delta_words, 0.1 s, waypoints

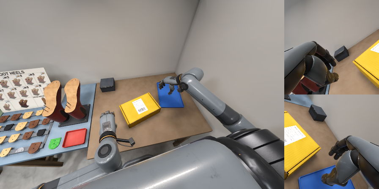R 163 499 434, -4 100 4, -69 -6 72, 52, tips 17 12 124, 27 81 124, 6 81 125, -16 81 121. L -163 499 217, -17 87 47, 29 50 -82, 17, tips 17 -30 123, 25 -63 125, 6 -64 125, -14 -64 121. Base. Head -17 52. Camera 684, 0 78 62, 100 0 0

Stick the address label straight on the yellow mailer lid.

R left 49 down 11 near 7 tipnear 4 ccw 19 tipright 4 open 1t500500500i500500500m500500500r500501500 L down 1 away 1 open 1t500501501i500500500r500500500 B500500500 E501500
